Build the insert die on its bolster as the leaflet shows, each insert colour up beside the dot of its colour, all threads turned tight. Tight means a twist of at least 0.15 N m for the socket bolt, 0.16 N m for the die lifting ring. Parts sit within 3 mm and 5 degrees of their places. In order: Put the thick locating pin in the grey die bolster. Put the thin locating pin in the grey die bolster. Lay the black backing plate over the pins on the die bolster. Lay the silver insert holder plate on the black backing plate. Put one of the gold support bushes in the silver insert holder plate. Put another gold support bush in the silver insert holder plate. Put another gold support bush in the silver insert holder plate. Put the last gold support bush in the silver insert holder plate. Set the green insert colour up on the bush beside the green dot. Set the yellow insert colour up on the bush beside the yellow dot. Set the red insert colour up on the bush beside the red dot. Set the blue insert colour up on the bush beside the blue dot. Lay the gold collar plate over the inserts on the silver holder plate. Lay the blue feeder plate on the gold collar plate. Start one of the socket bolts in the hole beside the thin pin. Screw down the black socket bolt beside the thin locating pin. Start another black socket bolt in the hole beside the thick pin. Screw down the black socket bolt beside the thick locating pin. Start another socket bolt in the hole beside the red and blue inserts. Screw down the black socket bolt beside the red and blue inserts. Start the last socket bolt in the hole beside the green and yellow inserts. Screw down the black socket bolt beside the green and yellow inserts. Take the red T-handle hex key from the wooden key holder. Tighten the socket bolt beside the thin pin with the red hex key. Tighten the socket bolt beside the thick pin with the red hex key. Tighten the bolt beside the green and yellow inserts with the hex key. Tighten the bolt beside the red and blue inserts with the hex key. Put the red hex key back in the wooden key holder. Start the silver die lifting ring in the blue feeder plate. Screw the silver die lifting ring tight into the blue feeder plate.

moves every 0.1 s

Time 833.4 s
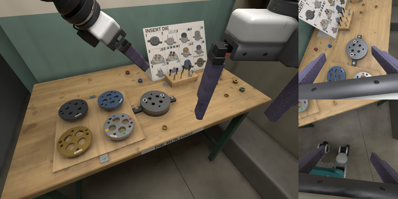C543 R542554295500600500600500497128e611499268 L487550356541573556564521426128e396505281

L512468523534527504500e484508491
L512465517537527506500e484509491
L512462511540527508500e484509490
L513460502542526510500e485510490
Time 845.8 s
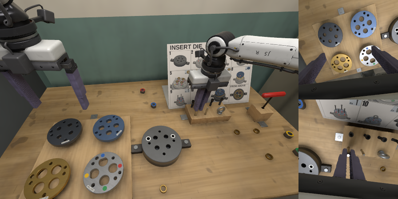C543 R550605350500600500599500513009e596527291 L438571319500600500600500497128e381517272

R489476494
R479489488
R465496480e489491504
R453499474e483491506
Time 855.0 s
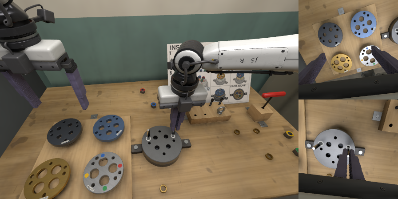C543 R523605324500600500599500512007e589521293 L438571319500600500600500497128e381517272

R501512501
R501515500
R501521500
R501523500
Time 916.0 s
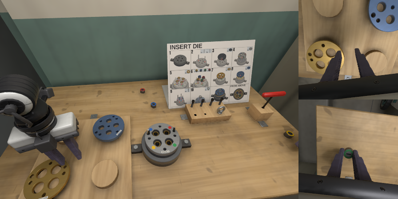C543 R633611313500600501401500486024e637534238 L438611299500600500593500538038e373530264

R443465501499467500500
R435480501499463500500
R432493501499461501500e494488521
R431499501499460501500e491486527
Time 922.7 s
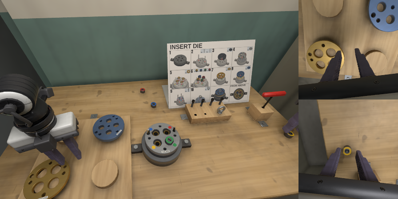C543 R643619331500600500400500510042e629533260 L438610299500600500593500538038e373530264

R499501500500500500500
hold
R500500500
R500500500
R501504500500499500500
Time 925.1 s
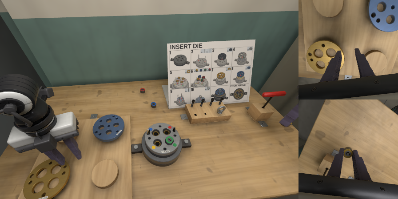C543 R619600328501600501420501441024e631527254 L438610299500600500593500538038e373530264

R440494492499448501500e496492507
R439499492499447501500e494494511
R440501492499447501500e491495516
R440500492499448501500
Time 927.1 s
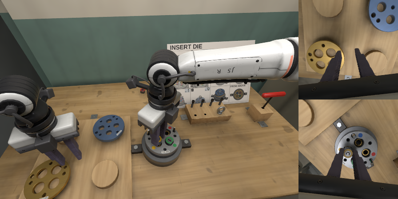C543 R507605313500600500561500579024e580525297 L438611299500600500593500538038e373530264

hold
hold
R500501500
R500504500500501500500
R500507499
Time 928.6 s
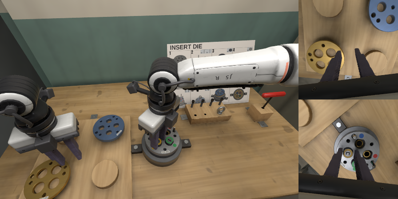C543 R507609313500600500561500579032e580527297 L438611299500600500593500538038e373530264

hold
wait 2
R500491500 L496500504
R501483499 L491499509
R506484497 L484499516
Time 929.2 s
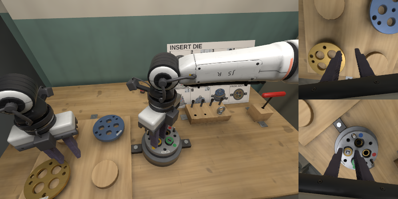C543 R508605312500600500561500579032e580525297 L437611301500600500593500538038e372530264

R512489493 L477500523
R524496487 L474500526
R533501482 L475500525
R530506483 L482500519
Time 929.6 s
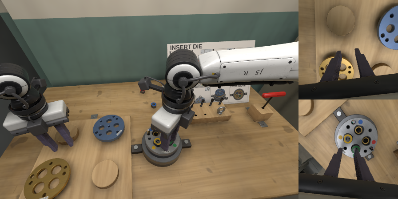C543 R517603307499600501562500579032e591524293 L426611311501600500593500538038e371531261

R520510488e517501492 L488500512
R509508494499500499500 L494500506
R503502499
hold
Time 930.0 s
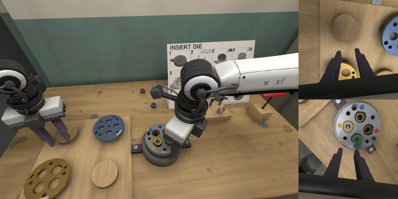C543 R523605304500600500561500579032e596524291 L423611314500600500593500538038e371531261

hold
B500500499
B500500493
B500500482
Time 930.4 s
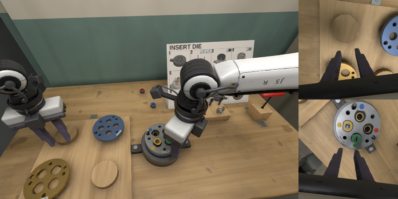C543 R523605304500600500561500579032e595524291 L423611314500600500593500538038e371531261

B501500468
R501500500 L501499501 B501500456
B501500445
R501500500 L501500500 B501500437
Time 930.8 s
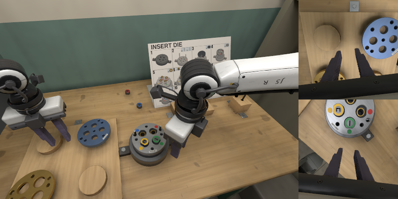C543 R523605304500600500562500579032e595524291 L423611314500600500593500538038e371531261

L501500500 B501500431
B501500427
B501500425
B501500426
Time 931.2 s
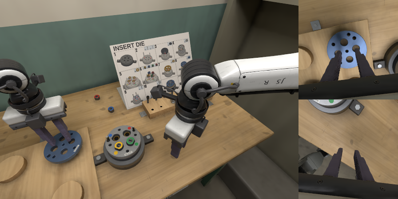C543 R523605304500600500561500579032e596524291 L423611315500600500593500538038e371531261

R500500499 B501500430
B501500436
R500500500 B501500445
B501500455
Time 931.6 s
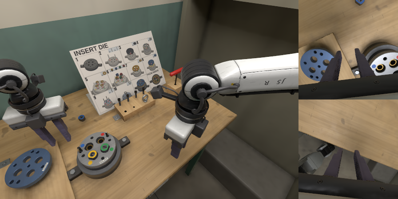C543 R523605304500600500561500579032e596524291 L423611315500600500593500538038e371531262

B501500466
R499500500 L499500499 B500500478
hold
hold
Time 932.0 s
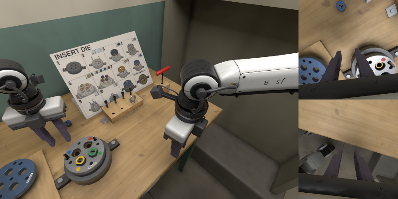C543 R523605304500600500561500579032e595524291 L423611314500600500593500538038e371531261

R499500500 L499500500
hold
hold
hold
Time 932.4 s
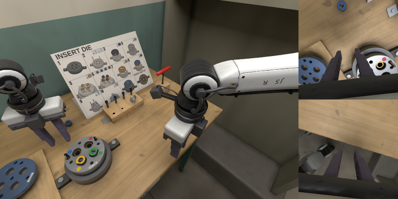C543 R523605304500600500561500579032e595524291 L423611314500600500593500538038e371531261

L498500502500493500504
L495501506500483500500
L491501510500470500500
L487501514500458500500
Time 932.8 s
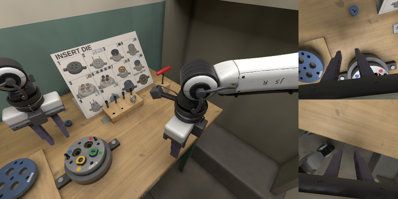C543 R523605304500600500561500579032e595524291 L420611318500600500575500566041e371532261

L485502516500451500500
L485503518500448500500e503498505
L485503518500447500500e503496505
L485503518500447500500
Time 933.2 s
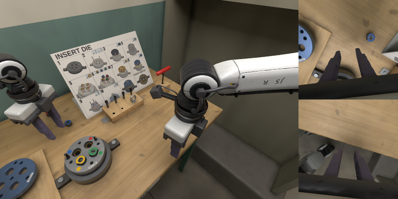C543 R523605304500600500561500579032e595524291 L413612325500600500506500600042e372531263

L484504518500446500500
L484504518501446500500
L485504518501447501500
L485505518500447501500e506500510
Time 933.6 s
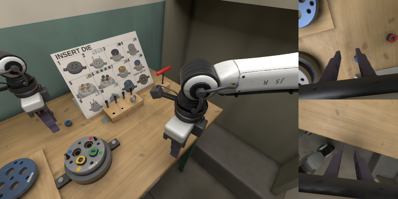C543 R523605304500600500561500579032e595524291 L406614333500600500431500573042e374532266

L485506518500447500500e506498509
L484506518501447500500
L484505518501447500500
L485505518500447501500
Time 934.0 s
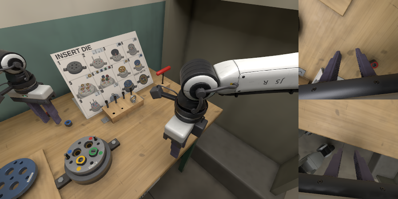C543 R523605304500600500561500579032e595524291 L400616340501600500401501511042e377532271

L485505518500447501500
L485505518500447500500
L484504517501447500500e509499512
L484503517501447501500
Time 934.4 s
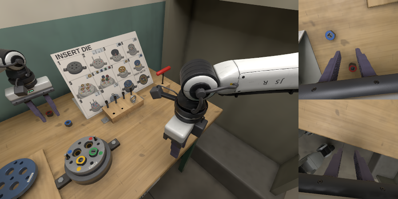C543 R523606304500600500561500579032e595524291 L393619349500600500430500428042e381534276

L484502519501447501500
L485503518500447500500
L485502517500449500500
L486502516500453501500
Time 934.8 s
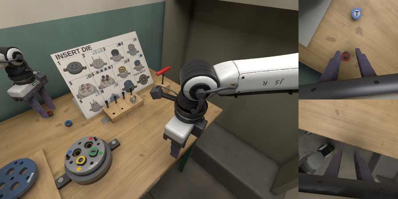C543 R523606304500600500561500579032e595524291 L386620356501600500502500400042e386536282

L490501512500465501500
L494501507500478501500
L497500503501489500500
L499501501
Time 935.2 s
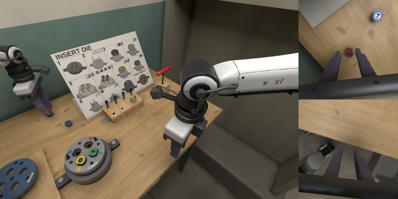C543 R523606304500600500561500579032e595524291 L383620359500600500531500405042e390537286

hold
hold
hold
L497504499500502501500
L495508499
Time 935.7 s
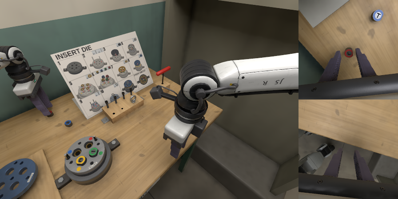C543 R523606304500600500561500579032e595524291 L383621359500600500529500404042e390537286

L497511499500501500500
L500511500500501500460
L500508500500501500460
L500504500500500500460
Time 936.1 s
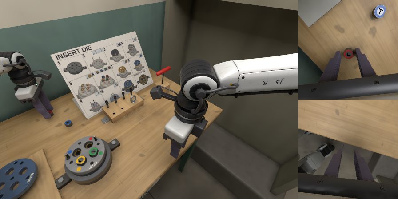C543 R523606304500600500561500579032e595524291 L382625359500600500528500404042e390540286

hold
L500500500500500500475
hold
hold
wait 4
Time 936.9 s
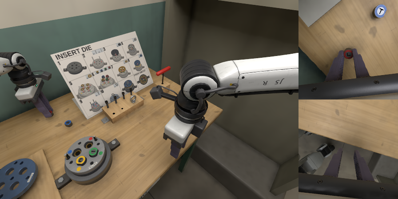C543 R523606304500600500561500579032e595524291 L382625359500600500528500404024e390540286

L500492500
L502482499500503500500
L508468494500512500500
L516458488500523500500
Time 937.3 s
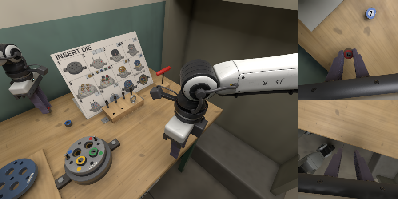C543 R523606304500600500561500579032e595524291 L385615357499600501516501401024e388536284

L525454482499536500500
L531458477499547500500e485478481
L534470475499552499500e487484482
L535483474499552499500e489492485
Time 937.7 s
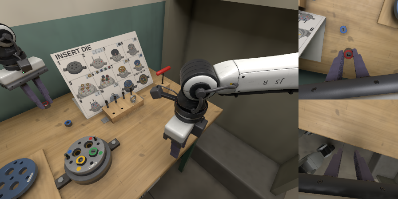C543 R523605304500600500561500579032e595524291 L398600347500600501448500414024e381526275

L536493475499553499500e492497489
L536499474499553500500e494499492
L535500474499553500500e495499493
L535500474499553499500
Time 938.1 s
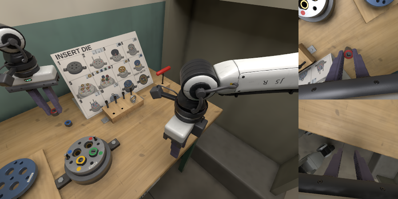C543 R523606304500600500561500579032e595524291 L414599336499600501402499478024e378525271

L535500475499552499500
L535500475499552500500
L535500475499553500500
L536500475499553499500e503498504
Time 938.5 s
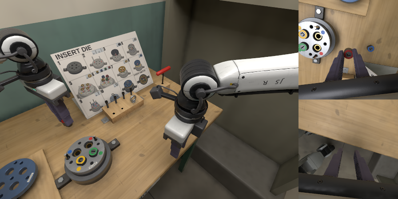C543 R523606304500600500561500579032e595524291 L429599325499600500417499555024e378526271

L535500474499552499500e504497505
L535500475500552499500e506497507
L533500476500550500500e509497510
L530501479499545500500e509498511
